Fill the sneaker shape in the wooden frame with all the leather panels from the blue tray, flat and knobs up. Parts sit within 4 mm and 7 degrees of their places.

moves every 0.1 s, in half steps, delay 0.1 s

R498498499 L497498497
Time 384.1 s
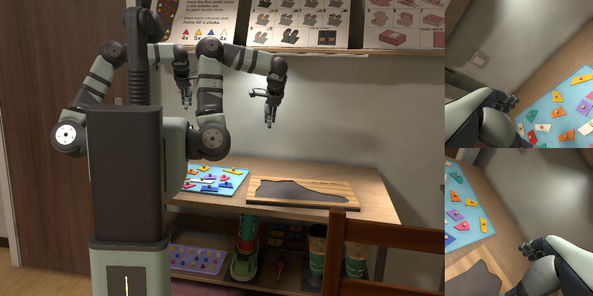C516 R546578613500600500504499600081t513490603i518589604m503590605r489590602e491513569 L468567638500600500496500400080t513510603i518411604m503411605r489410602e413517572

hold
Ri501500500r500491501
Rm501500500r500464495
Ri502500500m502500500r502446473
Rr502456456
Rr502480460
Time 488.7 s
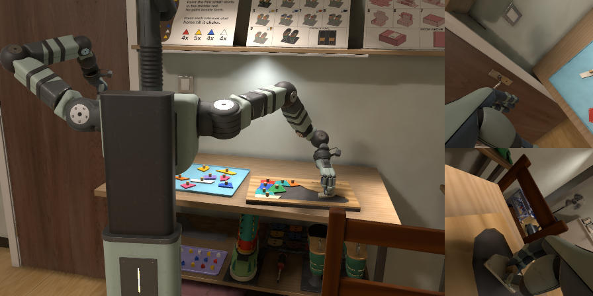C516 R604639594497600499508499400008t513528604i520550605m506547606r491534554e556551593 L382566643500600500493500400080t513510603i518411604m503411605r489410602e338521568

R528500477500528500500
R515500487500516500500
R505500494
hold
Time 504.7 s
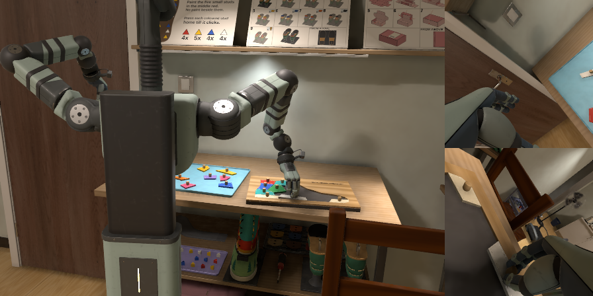C516 R570642593504600499518499402007t513527605i521546606m506547605r491535553e555538589 L381566643500600500493500400080t513510603i518411604m503411605r489410602e338521568

R498504494
hold
hold
Rt500503500i499498499
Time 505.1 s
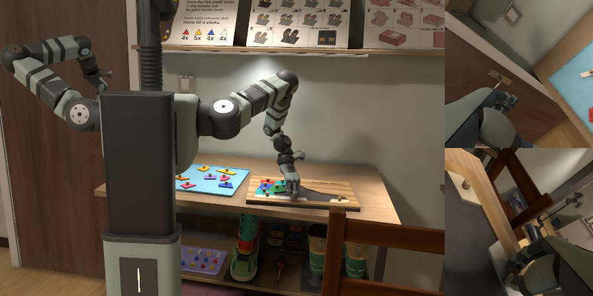C516 R570643592504600499518499402007t513527604i521546606m506547605r491535553e555539589 L382566643500600500493500400080t513510603i518411604m503411605r489410602e338521568

R499500496t500501500i500499500
Rt500499500i500501500m500501500
hold
R499494498i500501500m500502500
R500484500t500499500i500502500m500502500
R497472503500498500500t500497500i500503500m500504500
R492464509500492500500t500494500i499508500m500507500r500500501
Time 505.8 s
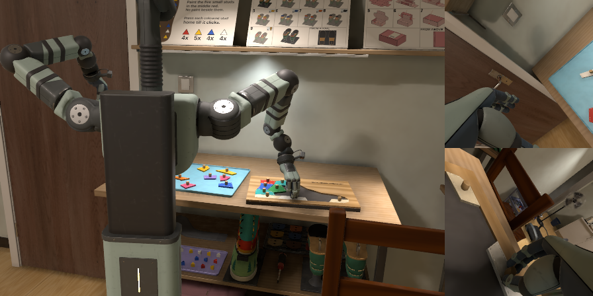C516 R570641592504600499518499402010t513526605i521548606m506549605r491535553e555538588 L382566643500600500493500400080t513510603i518411604m503411605r489410602e338521568

R481470527500482500500i499509499m500507500
R470480547500470500500t500497500r500499502
R456490570498456501500t500500499i500503499
R442496585499446502500t500502500
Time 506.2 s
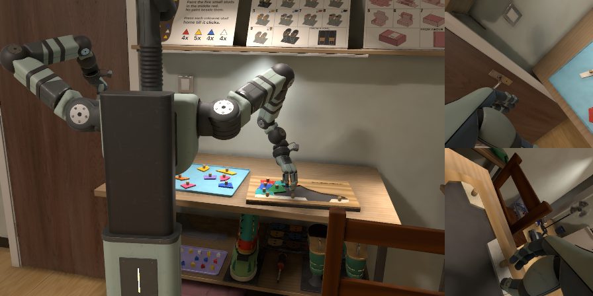C516 R566635598504600500531499405023t513520605i520556605m506556605r491534554e550533591 L382566643500600500493500400080t513510603i518411604m503411605r489410602e338521568

R428500593499440502500
R420500595499436502500
R415500593499436502500
R412500588501436502500
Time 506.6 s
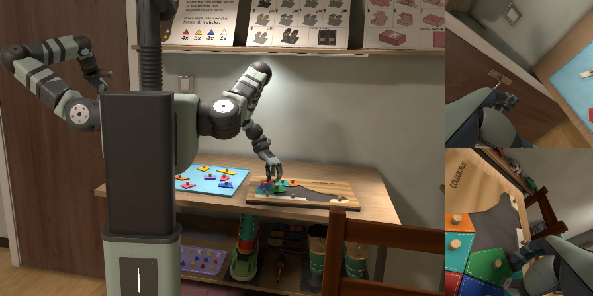C516 R551635619502600499569498427022t513522605i520557605m506557605r491534555e532533604 L381566644500600500493500400080t513510603i518411604m503411605r489410602e338521568

R410500582501436502500
R410500576501436502500
R408498570501436502500
R410500561501436502500
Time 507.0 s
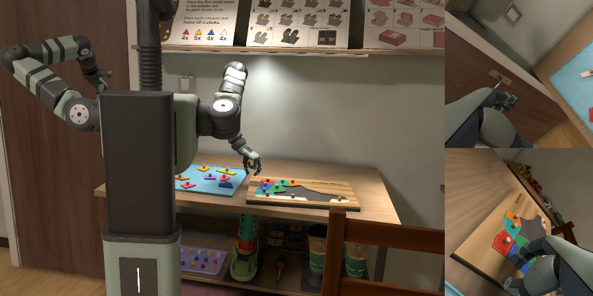C516 R534635635502600499593498462022t513522605i520557605m506557605r491534555e511533610 L381566643500600500493500400080t513510603i518411604m503411605r489410602e338521568

R416500553501440504500
R424502546501444504500
R442508535501454502500
R458512525501468502500
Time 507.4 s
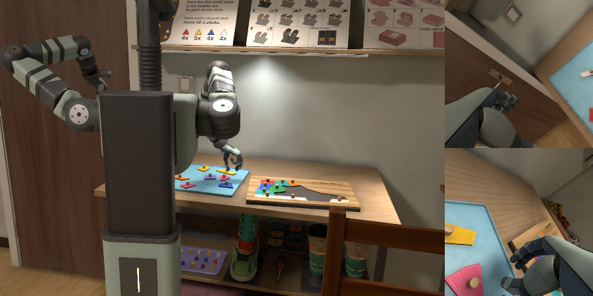C516 R514635649501600500600499508022t513522605i520557605m506557605r491534555e498533610 L381566643500600500493500400080t513510603i518411604m503411605r489410602e338521568

R477512513501482502500
R491508505500492500500
hold
hold
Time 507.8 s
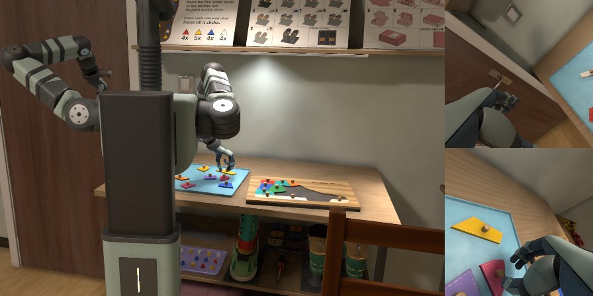C516 R506638654500600500595500530022t513522605i520557605m506557605r491534555e493535610 L381566644500600500493500400080t513510603i518411604m503411605r489410602e338521568

hold
hold
hold
R503500497
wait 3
R502506499
R500516500
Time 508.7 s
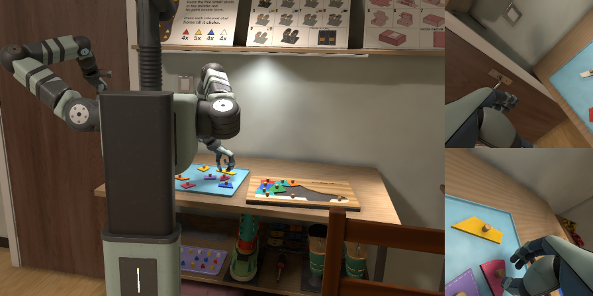C516 R506638654500600500595500530022t513522605i520557605m506557605r491534555e494535610 L381566643500600500493500400080t513510603i518411604m503411605r489410602e338521568

R498524501
R499526498
R501522498
R501516498
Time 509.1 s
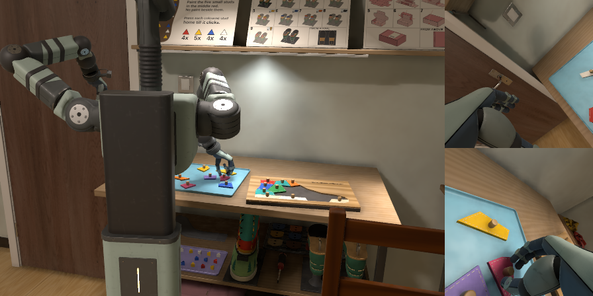C516 R506643654500600500595500530022t513522605i520557605m506557605r491534555e493539612 L381566644500600500493500400080t513510603i518411604m503411605r489410602e338521568

hold
hold
Rt500502500i500499500m499498500
Rt500506500i500496500m499495500
Rm500495500
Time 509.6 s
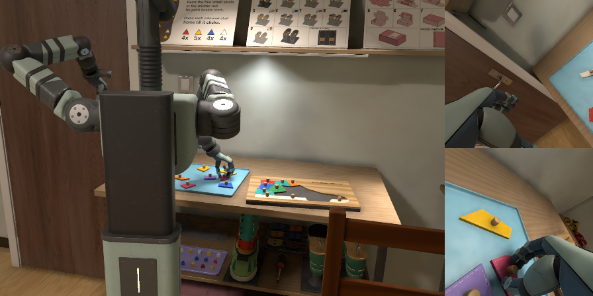C516 R506645654500600500595500530021t513523605i520557605m506556605r491534555e492541612 L381566643500600500493500400080t513510603i518411604m503411605r489410602e338521568

Rt500505500i500496500m500495500
Rt500506500i500496500m500495500
Rt500505500i500496500m500495500
Rt500506500i500496500m500495500
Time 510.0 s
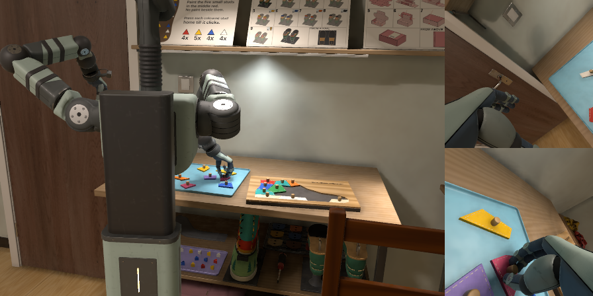C516 R506645654500600500595500530010t513529605i520552605m505550605r491534555e492541612 L381566643500600500493500400080t513510603i518411604m503411605r489410602e338521568

Rt500503499i499500500m500499499
Rt500504499i499500500r500500499
R502494499
R502486499i500499499r500500498
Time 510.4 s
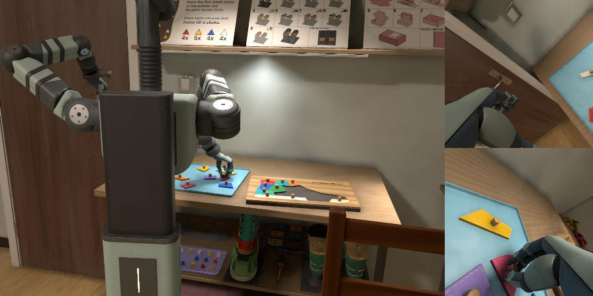C516 R506645654500600500595500530007t513530605i520552606m505549605r491534555e493541612 L381566643500600500493500400080t513510603i518411604m503411605r489410602e338521568

R501474498t500503499
R501470498
R501480498
R501492498
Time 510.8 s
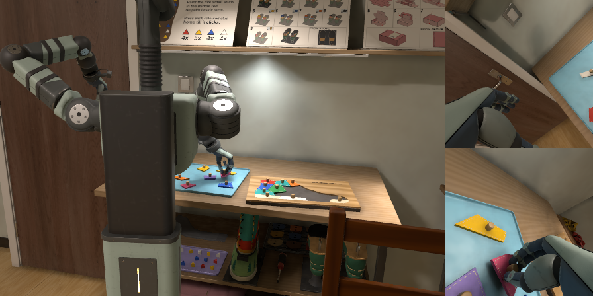C516 R506640654500600500595500530007t513531605i520552605m505549605r491534553e493537611 L381566643500600500493500400080t513510603i518411604m503411605r489410602e338521568

hold
hold
R501492498
R503484497
